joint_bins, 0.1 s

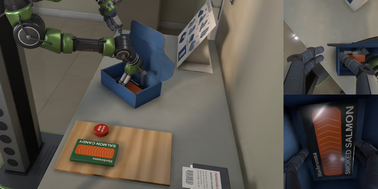R joints -21 7 75 24 -48 141, 517 -17 22, 0 0 -100, -65 -76 0, 105, tips 0 -60 145, 12 62 147, -12 62 147. L joints -25 -20 134 -5 -69 151, 407 137 235, 29 29 -91, 71 -71 0, 32, tips 0 25 145, 12 -24 146, -12 -23 146. Torso joints 817. Base. Camera 642 -1070 757, -6 81 -59, 99 13 7

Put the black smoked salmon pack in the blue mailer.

128 128 128 128 128 128 225 128 119 127 128 136 127 128 136 127 128 128 128 128 128 128 64 128 128 128 128 128 128 128 128 128 128 128 128 128
